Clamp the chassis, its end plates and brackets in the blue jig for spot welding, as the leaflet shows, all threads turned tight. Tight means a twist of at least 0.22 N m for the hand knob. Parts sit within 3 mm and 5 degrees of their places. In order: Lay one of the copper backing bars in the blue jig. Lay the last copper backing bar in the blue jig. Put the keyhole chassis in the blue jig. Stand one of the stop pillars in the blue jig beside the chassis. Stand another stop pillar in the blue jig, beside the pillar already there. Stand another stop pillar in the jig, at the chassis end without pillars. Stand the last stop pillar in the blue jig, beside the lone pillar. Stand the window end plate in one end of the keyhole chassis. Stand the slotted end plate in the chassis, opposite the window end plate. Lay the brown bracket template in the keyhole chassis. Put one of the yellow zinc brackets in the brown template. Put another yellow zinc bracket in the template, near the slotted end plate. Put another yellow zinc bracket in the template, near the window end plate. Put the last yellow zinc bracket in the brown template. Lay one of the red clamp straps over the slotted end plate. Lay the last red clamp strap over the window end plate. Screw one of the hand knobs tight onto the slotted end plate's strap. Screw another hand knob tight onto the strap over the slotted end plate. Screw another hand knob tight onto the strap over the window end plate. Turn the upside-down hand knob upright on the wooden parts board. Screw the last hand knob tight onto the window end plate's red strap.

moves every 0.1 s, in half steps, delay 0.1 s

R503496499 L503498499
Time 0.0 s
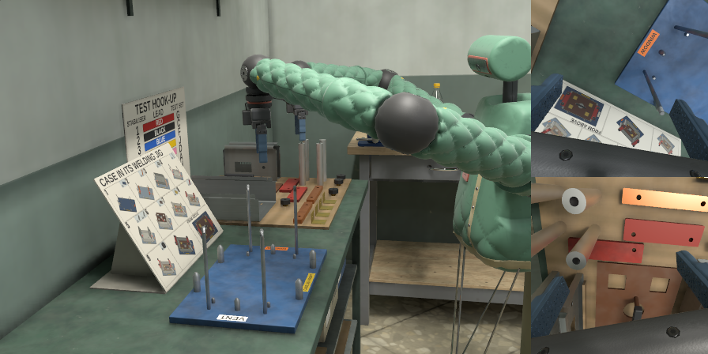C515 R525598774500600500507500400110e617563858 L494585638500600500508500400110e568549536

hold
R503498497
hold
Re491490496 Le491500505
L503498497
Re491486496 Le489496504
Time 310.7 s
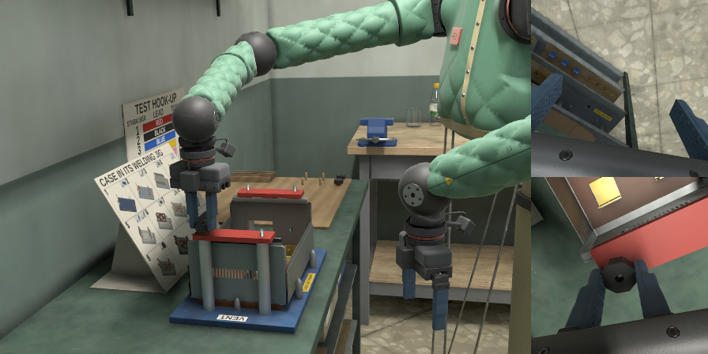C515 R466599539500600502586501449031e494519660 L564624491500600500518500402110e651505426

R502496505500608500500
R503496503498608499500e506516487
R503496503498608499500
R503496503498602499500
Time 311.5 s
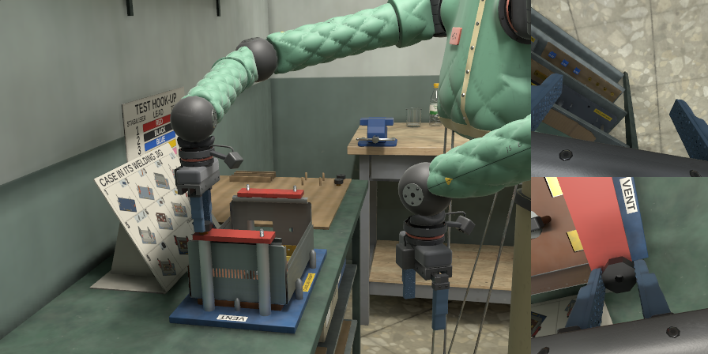C515 R466599539502600500471501404031e494523661 L564624491500600500518500402110e651505426

R503496503500512500500
hold
hold
R503496503500502500513
hold
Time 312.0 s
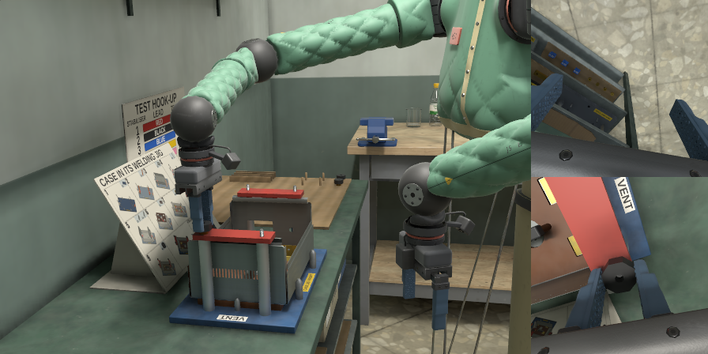C515 R466599539502600500465501406031e495524662 L564624491500600500518500402110e651505426

hold
hold
hold
hold
R502476505
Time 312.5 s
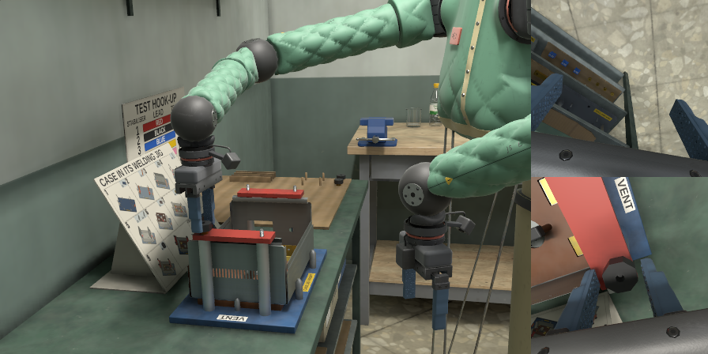C515 R466599539502600500464501407044e495524662 L564624491500600500518500402110e651505426

R504456511500498500500
R511446531499494502500
R522452555499488502500e491478546
R532470588500480500500e489484570
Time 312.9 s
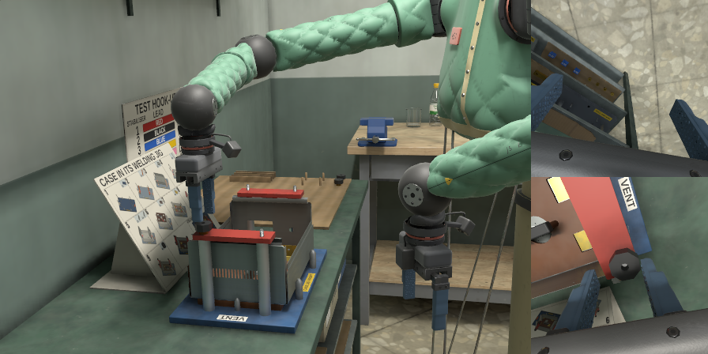C515 R466593540502600500465501406044e494521665 L564624491500600500518500402110e651505426

R540488613501472498500e493492597
R545502627501470498500e498502610
R546502629500468500500e503504613
R546502625500468500500e508502606
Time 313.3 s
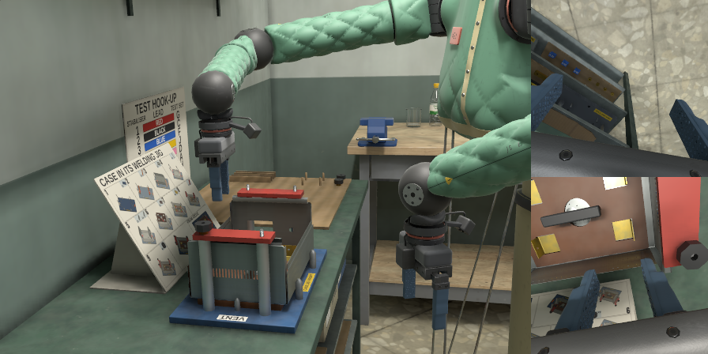C515 R475589562501600500483500401044e492517687 L564624491500600500518500402110e650505426

R546502625501470498500e513498606
R547504627501470498500e518498608
R547504627501468498500e524498606
R545504627501468498500e529496609
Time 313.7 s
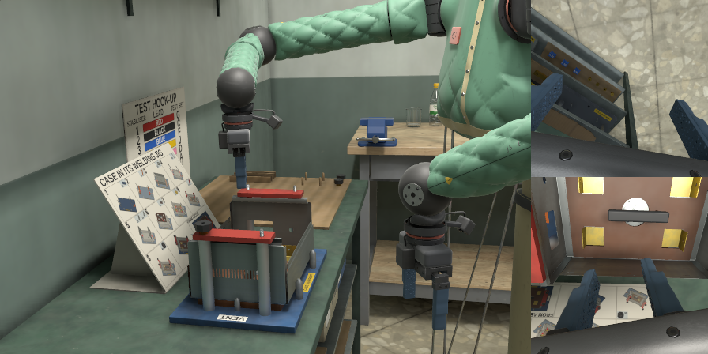C515 R484590587501600500505500400044e496516713 L564624491500600500518500402110e651504426

R545502628501470498500e534492607
R546508629501470498500e541492612
R546512629500468500500
R546518625502470501500
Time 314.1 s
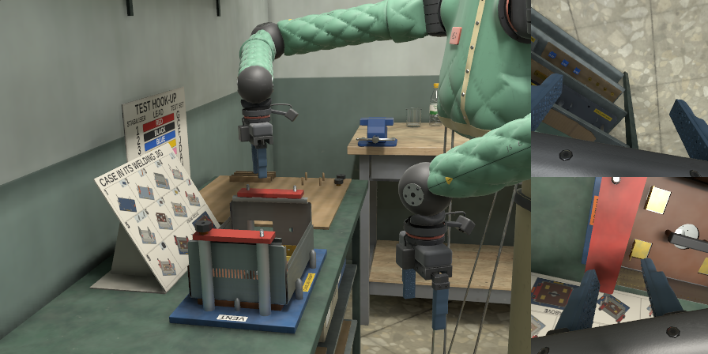C515 R494591613501600500527500404044e505514738 L564624491500600500518500402110e651504426

R545522622502470501500
R544526624501470498500e565496602
R544526624501470498500e571490603
R545526627500470500500e580492598
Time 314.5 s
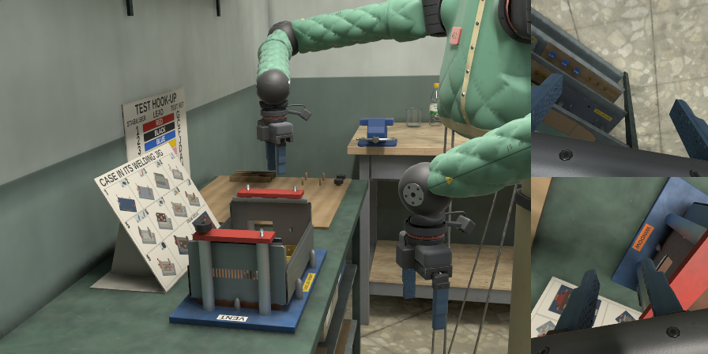C515 R504596639501600500548500412044e518513761 L564624491500600500518500402110e651505426

R545526627500470500500e588492599
R544526624500470500500
R545526622500470500500
R545526622500472500500
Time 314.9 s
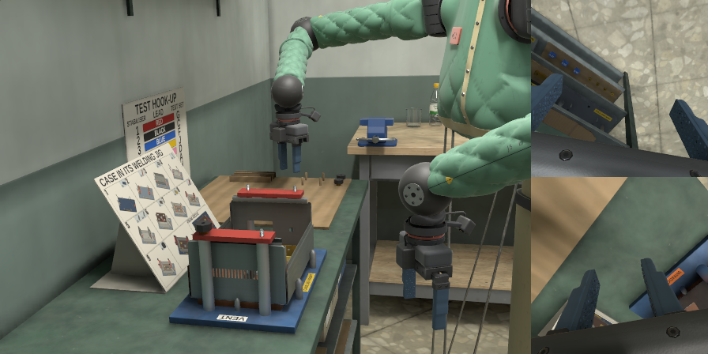C515 R513601661500600500564500423044e539511783 L564624491500600500518500402110e651505426

R545526622502472501500
R543524621502472501500
R543524621500470500500
R544526624501470498500
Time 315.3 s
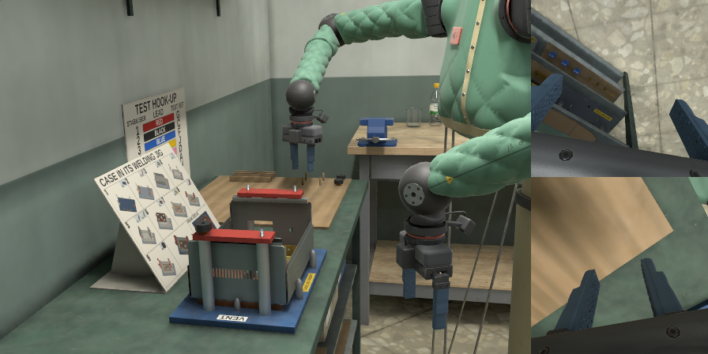C515 R524607689500600501580501440044e564508800 L564624492500600500518500402110e651505426

R544526624500470500500
R545524622500470500500
R545524622500470500500
R543526621502470501500e618472525
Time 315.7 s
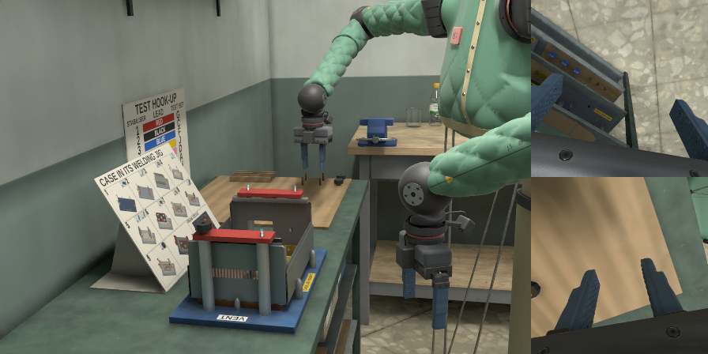C515 R534613715500600500591500459044e593503812 L564624492500600500518500402110e650505426

R543526621502470501500e611472520
R543524621500470500500e609474515
R545524622500470500503e601468509
R547526623500470500500e591472502
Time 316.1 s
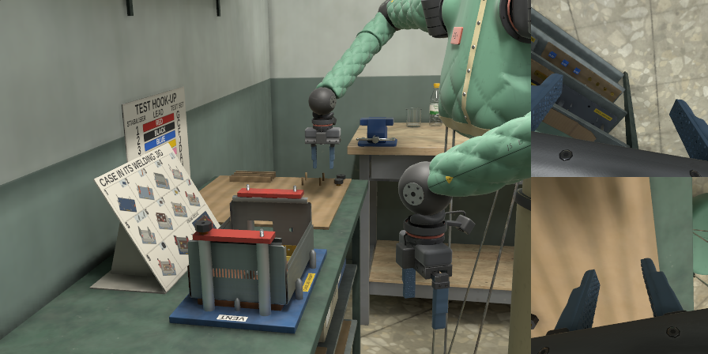C515 R542618737500600500597500477044e618496816 L564624492500600500518500402110e650505426

R546526620500470500500e579470499
R542524619500472500500
R543524617502472501500
R537530597502476501500e528480497
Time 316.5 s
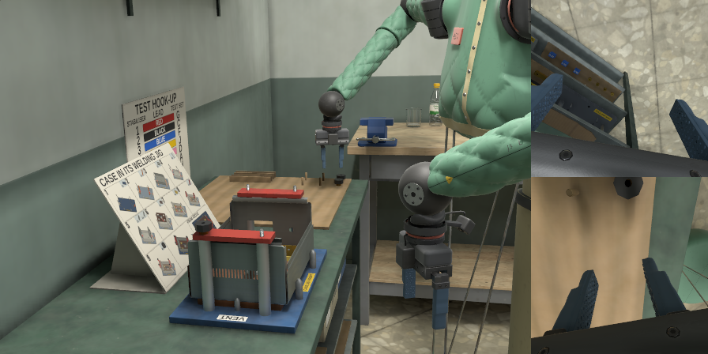C515 R553624765500600500600500501047e637490815 L564624492500600500518500402110e650505426

R529538574500480500500e513496499
R515540541e488506502
R506538516
R502522501
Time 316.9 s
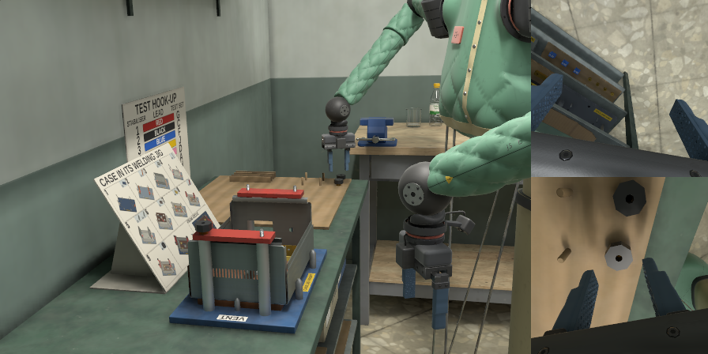C515 R559632781500600500599500515047e640487815 L564624492500600500518500402110e649505426

hold
hold
hold
hold
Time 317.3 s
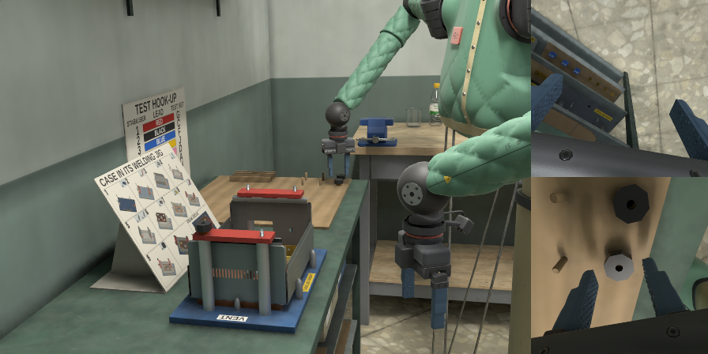C515 R559636781500600500599500515047e638488815 L564624492500600500518500402110e650505426

hold
R502498496
R500498496
hold
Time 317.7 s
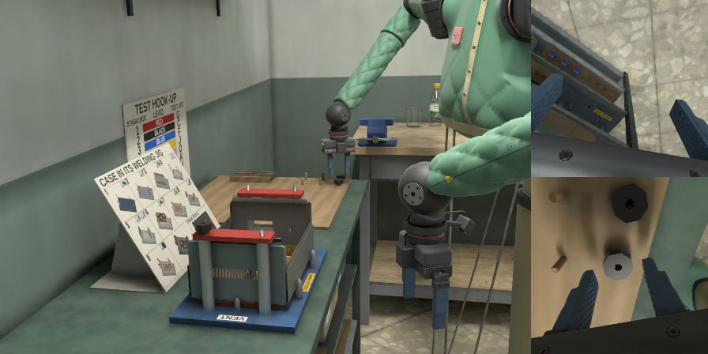C515 R559635781500600500599500515047e638488815 L564624492500600500518500402110e650505426

hold
hold
R503508499
R503522499
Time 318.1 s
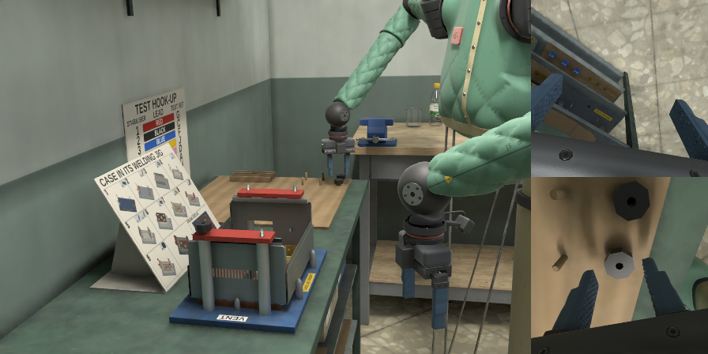C515 R559636781500600500599500515047e637488815 L564624492500600500518500402110e650505426

R503526499
R501522498
R501518498
R502516501
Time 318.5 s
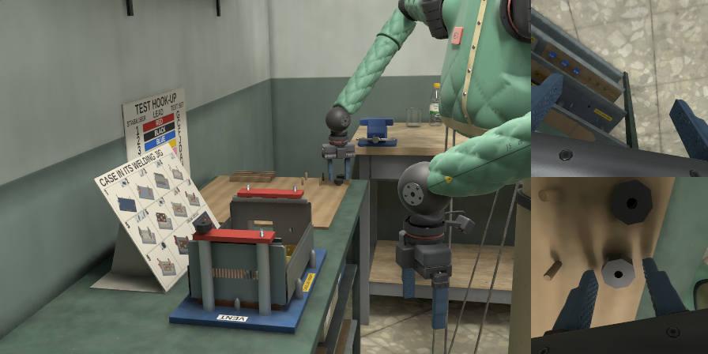C515 R559641781500600500599500515047e633490816 L564624492500600500518500402110e650505426

hold
R503500499
hold
R501498498500500500460
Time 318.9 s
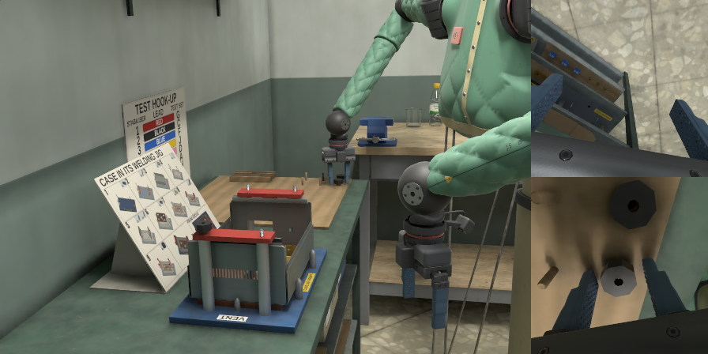C515 R559643781500600500599500515047e631490816 L564624492500600500518500402110e650505426

R501498498500500500460
R503496499500500500460
R503496499500500500490
R503496499500500500490
R503498499500500500490
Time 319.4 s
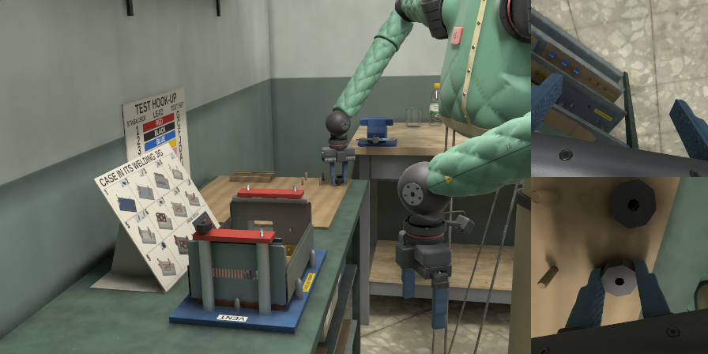C515 R559643781500600500599500515031e631490816 L564624492500600500518500402110e650505426

hold
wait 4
R501476498e520500500
R500456491
R495446467501496503500
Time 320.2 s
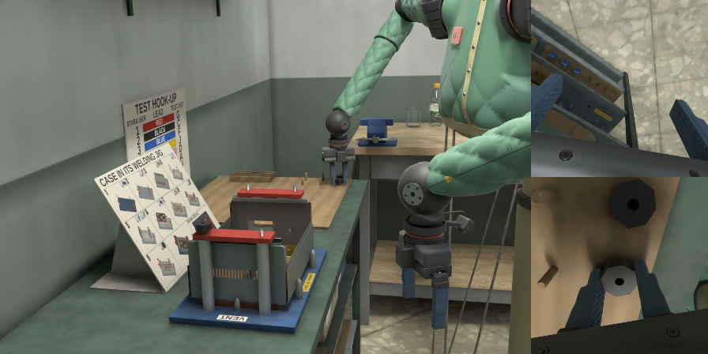C515 R559642781501600500599499515031e632490816 L564624492500600500518500402110e650505426

R490448437501492503500
R481454409500488500500
R476462389498484499500e454518502
R473464377498484499500e443528501
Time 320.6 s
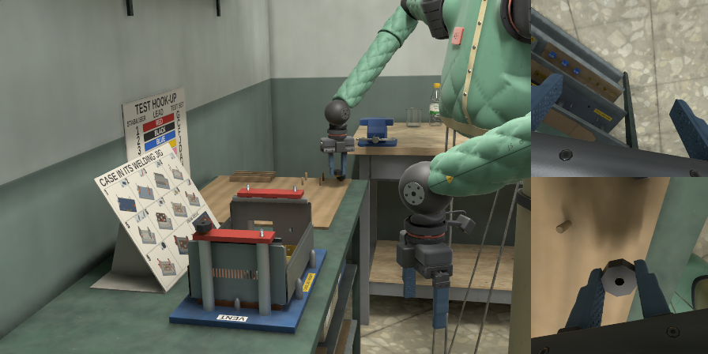C515 R556632770499600500598500520031e634489815 L564624492500600500518500402110e650505426

R474464380500484500500e435530500
R476466380500484500500e425532498
R476462379500484500500
R476464380500484500500
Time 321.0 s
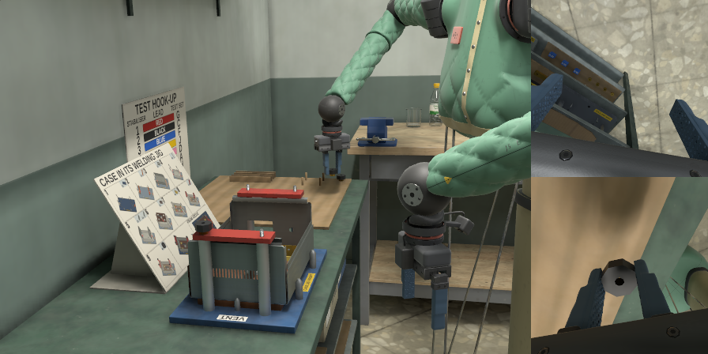C515 R549625744500600500595500531031e621495816 L564624492500600500518500402110e650505426

R475464378500482500500
R473464377498482499500
R475464378498484499500
R474464380500484500500
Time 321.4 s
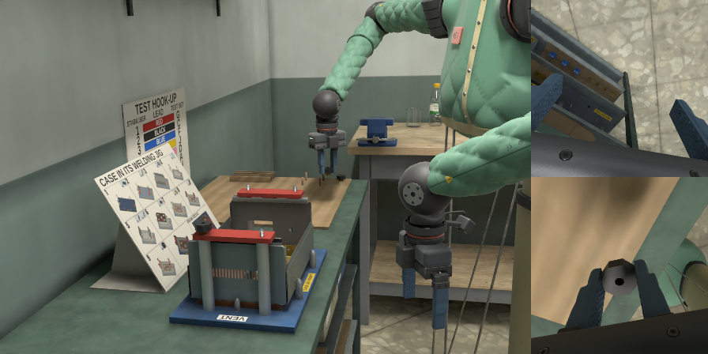C515 R543618719500600500590500543031e600501813 L564624492500600500518500402110e650505426

R476464380499484502500e367532451
R476464380499484502500
R474464380500484500500
R476464380498484499500
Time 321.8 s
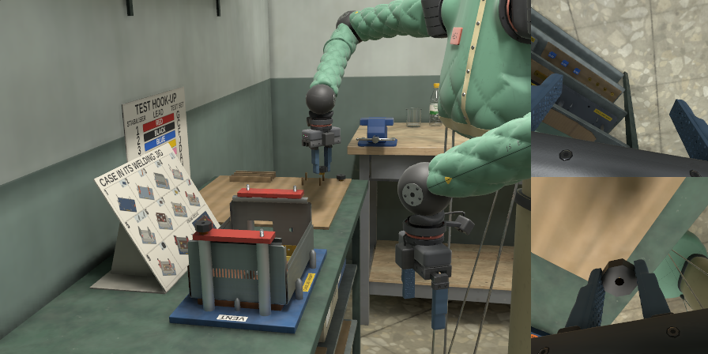C515 R537611697500600500586500552031e573508805 L564624492500600500518500402110e650505426

R476464380498484499500
R476464380500484500500e369514406
R476464380500484500500e373508397
R474464380500482500500e381508392
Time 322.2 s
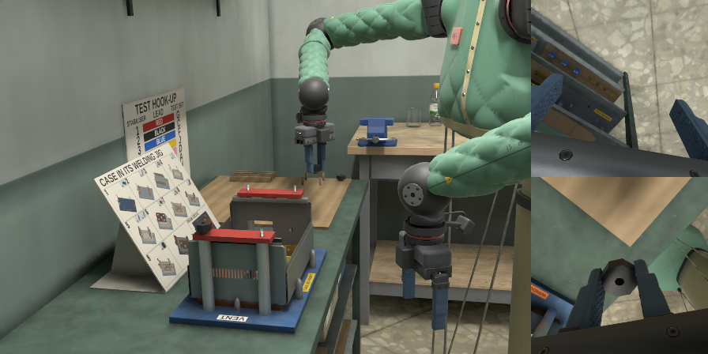C515 R530603669500600500578500562031e546512789 L564624491500600500518500402110e650505426

R475466382498484499500e394504388
R475464382497484501500e402498385
R476462380497484501500
R477466383500484500500
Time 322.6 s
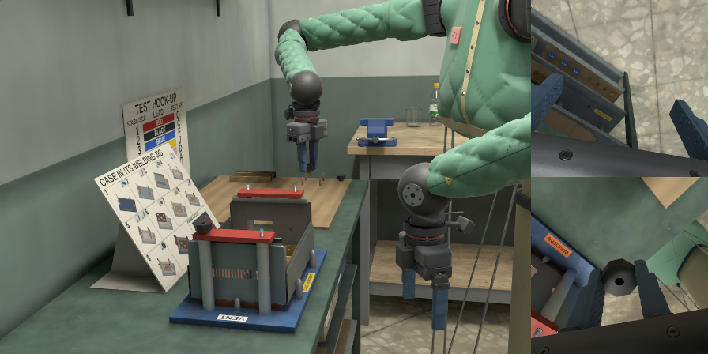C515 R524596643500600500570500572031e522513766 L564624491500600500518500402110e650505426

R474468384500484500500
R472470383499484502500e433490377
R475472382497484501500
R475476382497484501500
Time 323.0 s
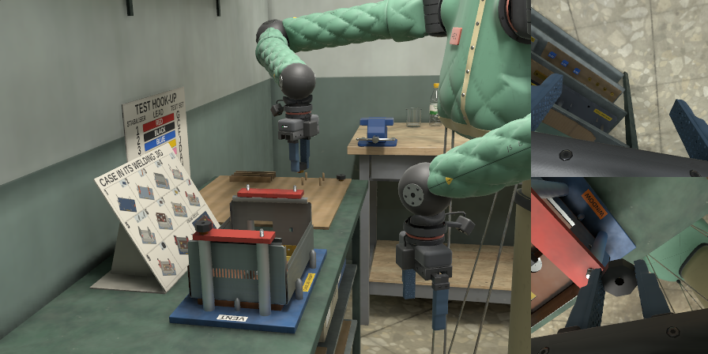C515 R517590618500600500561500579031e506511742 L564624491500600500518500402110e651505426

R475478378500482500500
R475478378500482500500
R473478381497484501500e471492376
R474480384497484501500
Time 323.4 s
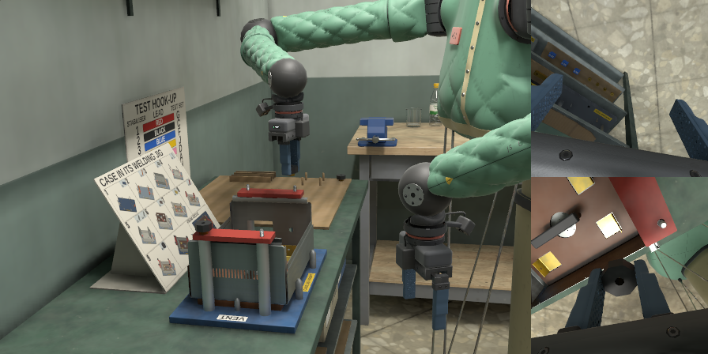C515 R511586592501600501550499586031e496511716 L564624491500600500518500402110e651505426

R473478381497484501500
R476480380499484502500
R474478380499484502500e494498373
R474478380499482502500e499492371
